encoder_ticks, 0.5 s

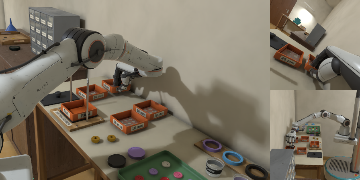R joints -32 60 53 -91 -69 96, 622 604 849, -5 42 -91, -12 90 42, 1, tips 21 54 176, 33 75 178, 9 78 178, -14 57 90, -30 56 80. Torso joints 432. Base. Camera 179 -520 1331, 40 84 -38, 92 -39 9
1686,2736,2654,1016,1267,3143,1,21,54,176,33,75,178,9,78,178,-14,57,90,-30,56,80,432,0,0,2048

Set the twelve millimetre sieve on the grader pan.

1658,2464,3003,1045,1481,3064,0,22,68,172,32,69,175,9,71,175,-14,58,83,-30,58,75,432,0,0,2048
